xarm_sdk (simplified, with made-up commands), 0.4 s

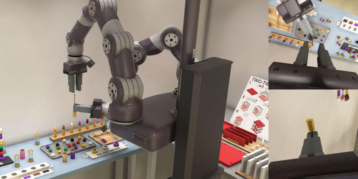R 449 100 218, 80 59 0, -59 80 -1, 3. L 449 107 309, 0 0 -100, 1 100 0, 26. Base. Camera -883 1168 902, 64 -69 -33, -72 -69 5
right.set_servo_cartesian([449.0, 100.4, 217.8, -103.7, 89.7, -67.3])
right.set_gripper_position(24)
left.set_servo_cartesian([449.3, 107.5, 309.4, -179.9, 0.0, 179.3])
left.set_gripper_position(236)
base.move(0.0, 0.0, 0.0)

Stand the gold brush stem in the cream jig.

right.set_servo_cartesian([449.2, 100.2, 217.8, -111.2, 89.7, -74.8])
right.set_gripper_position(4)
left.set_servo_cartesian([455.0, 105.2, 270.1, -179.6, -0.6, 179.3])
